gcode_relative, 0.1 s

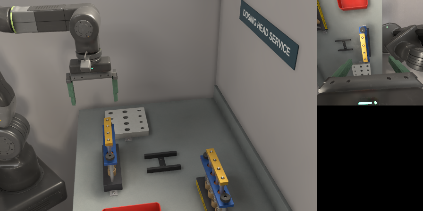R 251 -245 264, 0 0 -100, -83 56 0, 110. Camera -255 -1082 809, 58 64 -51, 73 -68 -2

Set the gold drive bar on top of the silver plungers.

M2
